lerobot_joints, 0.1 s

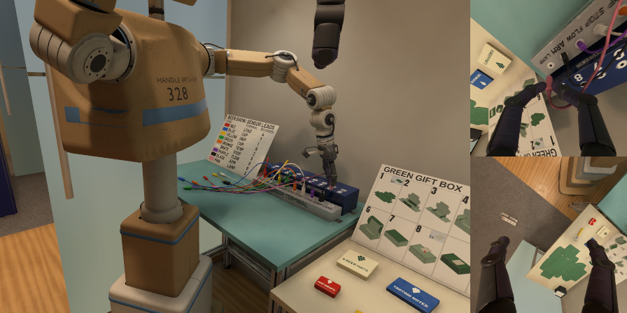R joints 151 5 146 70 59 76 116, 417 -399 1372, 0 0 -100, 0 100 0, 126, tips 0 -74 146, 0 74 147. L joints 92 28 -123 75 -53 -4 66, 510 316 982, 25 7 -97, -29 96 0, 6, tips 0 12 146, 0 -10 147. Torso joints 668. Base. Camera 413 -678 1352, -25 92 -29, 96 27 3
{"right_j1.pos": 151.0, "right_j2.pos": 5.2, "right_j3.pos": 146.2, "right_j4.pos": 70.0, "right_j5.pos": 59.1, "right_j6.pos": 76.1, "right_j7.pos": 116.1, "right_grip.pos": 100, "right_thumb_x.pos": 0.0, "right_thumb_y.pos": -74.4, "right_thumb_z.pos": 146.1, "right_index_x.pos": 0.0, "right_index_y.pos": 73.6, "right_index_z.pos": 146.7, "left_j1.pos": 92.1, "left_j2.pos": 28.1, "left_j3.pos": -123.2, "left_j4.pos": 75.2, "left_j5.pos": -52.6, "left_j6.pos": -4.3, "left_j7.pos": 66.4, "left_grip.pos": 5, "left_thumb_x.pos": 0.0, "left_thumb_y.pos": 12.3, "left_thumb_z.pos": 145.6, "left_index_x.pos": 0.0, "left_index_y.pos": -10.3, "left_index_z.pos": 146.6, "t1.pos": 668.4, "forward.pos": 0.0, "left.pos": 0.0, "turn_left.pos": 0.0}

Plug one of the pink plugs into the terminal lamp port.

{"right_j1.pos": 151.0, "right_j2.pos": 5.1, "right_j3.pos": 145.9, "right_j4.pos": 70.1, "right_j5.pos": 59.4, "right_j6.pos": 75.8, "right_j7.pos": 116.1, "right_grip.pos": 100, "right_thumb_x.pos": 0.0, "right_thumb_y.pos": -74.4, "right_thumb_z.pos": 146.1, "right_index_x.pos": 0.0, "right_index_y.pos": 73.6, "right_index_z.pos": 146.8, "left_j1.pos": 86.0, "left_j2.pos": 27.2, "left_j3.pos": -122.7, "left_j4.pos": 68.7, "left_j5.pos": -48.0, "left_j6.pos": -5.9, "left_j7.pos": 62.0, "left_grip.pos": 0, "left_thumb_x.pos": 0.0, "left_thumb_y.pos": -6.0, "left_thumb_z.pos": 136.0, "left_index_x.pos": 0.0, "left_index_y.pos": 17.5, "left_index_z.pos": 130.8, "t1.pos": 669.1, "forward.pos": 0.0, "left.pos": 0.0, "turn_left.pos": 0.0}
